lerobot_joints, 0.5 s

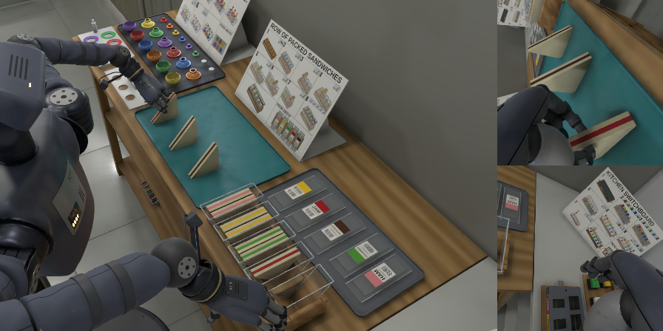R joints -15 131 24 121 96 -49 55, 492 -275 303, 0 0 -100, 100 0 0, 96, tips 15 -12 123, 21 106 124, 4 106 125, -13 107 122, -28 104 102. L joints 86 128 -113 92 145 -54 -136, 215 634 55, 43 25 -87, -51 86 0, 7, tips 15 -30 124, 16 -61 125, 6 -44 69, -10 -40 61, -21 -40 55. Torso joints 700. Base. Camera 492 -704 1111, 1 71 -71, 100 -1 0
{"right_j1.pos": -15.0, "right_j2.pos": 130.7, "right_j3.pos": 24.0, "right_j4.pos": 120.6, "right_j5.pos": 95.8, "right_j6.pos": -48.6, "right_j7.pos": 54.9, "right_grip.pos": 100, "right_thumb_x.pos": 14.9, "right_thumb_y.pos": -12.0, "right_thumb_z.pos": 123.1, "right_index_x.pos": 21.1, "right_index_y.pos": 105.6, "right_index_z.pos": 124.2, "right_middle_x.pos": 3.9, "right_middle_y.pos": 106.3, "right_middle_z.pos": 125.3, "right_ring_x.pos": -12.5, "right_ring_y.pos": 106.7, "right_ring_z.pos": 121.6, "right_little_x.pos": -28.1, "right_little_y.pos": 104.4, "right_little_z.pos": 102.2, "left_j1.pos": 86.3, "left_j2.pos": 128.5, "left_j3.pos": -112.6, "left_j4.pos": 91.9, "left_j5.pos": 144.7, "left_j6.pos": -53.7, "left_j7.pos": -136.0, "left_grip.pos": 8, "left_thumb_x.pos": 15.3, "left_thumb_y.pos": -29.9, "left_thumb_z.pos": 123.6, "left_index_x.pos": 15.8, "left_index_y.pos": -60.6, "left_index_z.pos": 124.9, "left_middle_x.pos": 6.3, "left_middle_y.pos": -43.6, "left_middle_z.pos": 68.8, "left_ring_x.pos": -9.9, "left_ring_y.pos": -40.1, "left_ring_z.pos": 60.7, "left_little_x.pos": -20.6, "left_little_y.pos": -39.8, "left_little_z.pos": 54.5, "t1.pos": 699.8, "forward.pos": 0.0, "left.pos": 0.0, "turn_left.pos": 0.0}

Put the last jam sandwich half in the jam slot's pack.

{"right_j1.pos": -14.9, "right_j2.pos": 130.6, "right_j3.pos": 23.9, "right_j4.pos": 120.6, "right_j5.pos": 95.8, "right_j6.pos": -48.6, "right_j7.pos": 54.8, "right_grip.pos": 100, "right_thumb_x.pos": 14.9, "right_thumb_y.pos": -12.0, "right_thumb_z.pos": 123.1, "right_index_x.pos": 21.1, "right_index_y.pos": 105.6, "right_index_z.pos": 124.2, "right_middle_x.pos": 3.9, "right_middle_y.pos": 106.3, "right_middle_z.pos": 125.3, "right_ring_x.pos": -12.6, "right_ring_y.pos": 106.7, "right_ring_z.pos": 121.6, "right_little_x.pos": -28.2, "right_little_y.pos": 104.3, "right_little_z.pos": 102.2, "left_j1.pos": 81.4, "left_j2.pos": 131.1, "left_j3.pos": -103.3, "left_j4.pos": 96.7, "left_j5.pos": 143.6, "left_j6.pos": -55.9, "left_j7.pos": -129.5, "left_grip.pos": 0, "left_thumb_x.pos": 16.0, "left_thumb_y.pos": -39.1, "left_thumb_z.pos": 121.2, "left_index_x.pos": 16.6, "left_index_y.pos": -52.2, "left_index_z.pos": 122.2, "left_middle_x.pos": 6.3, "left_middle_y.pos": -43.7, "left_middle_z.pos": 63.4, "left_ring_x.pos": -9.8, "left_ring_y.pos": -41.1, "left_ring_z.pos": 57.0, "left_little_x.pos": -21.1, "left_little_y.pos": -40.8, "left_little_z.pos": 51.9, "t1.pos": 699.8, "forward.pos": 0.0, "left.pos": 0.0, "turn_left.pos": 0.0}
